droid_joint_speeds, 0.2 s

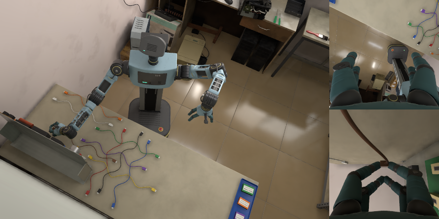R joints 32 32 8 57 -33 -94 -4, 419 -680 71, -34 -75 -57, 91 -41 0, 10, tips 19 -13 129, 19 14 130, -19 4 130, -19 -4 130. L joints 153 40 -129 74 -50 110 -65, 455 299 461, 0 0 -100, 0 -100 0, 112, tips 19 66 131, 19 -66 131, -19 -66 131, -19 66 131. Torso joints 644. Base. Camera 1075 -7 1730, -46 6 -89, -3 100 8

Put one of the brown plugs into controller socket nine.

[-0.72, 0.04, 0.16, 0.99, 0.21, -0.01, -0.36, 1.00, 0.000, 0.000, 0.000, 0.000, 0.000, 0.000, 0.000, 0.000, 0.000, 0.000, 0.000, 0.000, 0.01, 0.01, 0.00, 0.01, 0.00, 0.00, 0.00, 0.00, 0.000, 0.000, 0.000, 0.000, 0.000, 0.000, 0.000, 0.000, 0.000, 0.000, 0.000, 0.000, 0.000, 0.000, 0.000, 0.00]
